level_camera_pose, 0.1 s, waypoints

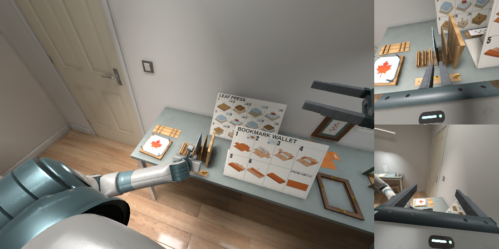R 375 258 394, -78 10 62, 62 0 78, 128. L 31 718 483, 24 68 69, 95 0 -32, 18. Base. Camera 833, 0 70 72, 100 0 0
R594565349422510562562500578128 L508680371524568569595500468018 B500500500

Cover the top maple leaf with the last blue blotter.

R594565349422510562562499578128 L509679371524568569595500467018
